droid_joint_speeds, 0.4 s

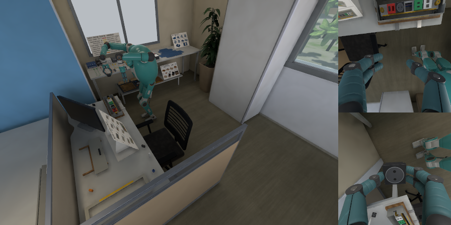R joints 95 60 -85 108 -85 78 86, 433 -162 936, -1 0 -100, -95 32 1, 42, tips 0 -29 145, 12 29 146, -12 30 146. L joints 128 107 -107 99 -71 97 -83, 369 484 1118, 1 0 -100, -16 -99 0, 51, tips 0 35 146, 12 -33 147, -12 -34 146. Torso joints 479. Base. Camera 663 1862 1815, -38 -65 -66, -85 53 -3

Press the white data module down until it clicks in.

[0.00, 0.00, 0.00, 0.00, 0.00, 0.00, 0.00, 0.79, 0.000, 0.000, 0.000, 0.000, 0.000, 0.000, 0.000, 0.000, 0.000, 0.00, 0.00, 0.00, 0.00, 0.00, 0.00, 0.00, 0.59, 0.000, 0.000, 0.000, 0.000, 0.000, 0.000, 0.000, 0.000, 0.000, 0.000, 0.071, 0.079, 0.253]
